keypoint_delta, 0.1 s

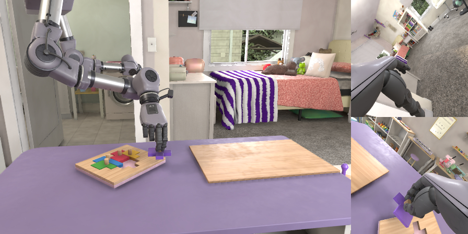R -52 327 829, 1 100 0, 29 -1 -96, 7, tips 15 36 124, 21 58 125, 5 58 124, -12 43 56, -28 40 51. L -162 286 1728, 8 94 34, -80 26 -54, 96, tips 15 12 123, 26 -105 124, 5 -106 125, -16 -106 122, -40 -102 103. Base. Camera 413, 0 27 96, 100 1 0

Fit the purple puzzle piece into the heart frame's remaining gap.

R479500502503500494493500506t501508498i500495498m500497498r500499501l500500500 L500500500 B500500500
